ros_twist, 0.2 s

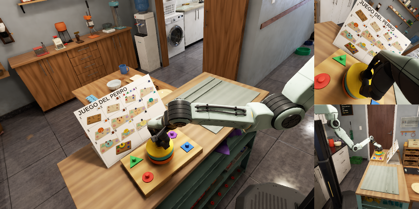R 666 239 1011, 1 1 -100, 87 -49 0, 15, tips 22 32 129, 23 79 130, 8 54 75, -13 52 68. Base. Camera 388 665 1590, 42 -69 -59, -89 -43 -13

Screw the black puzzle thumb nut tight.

twist: {linear: {x: -0.005, y: 0.002, z: 0.000}, angular: {x: 0.00, y: 0.00, z: -1.48}}
gripper: {position: 0.000}
thumb: {thumb_x: 0.000, thumb_y: 0.000, thumb_z: 0.000}
index: {index_x: 0.000, index_y: 0.000, index_z: 0.000}
middle: {middle_x: 0.000, middle_y: 0.000, middle_z: 0.000}
ring: {ring_x: 0.000, ring_y: 0.000, ring_z: 0.000}
cmd_vel: {linear: {x: 0.000, y: 0.000}, angular: {z: 0.00}}
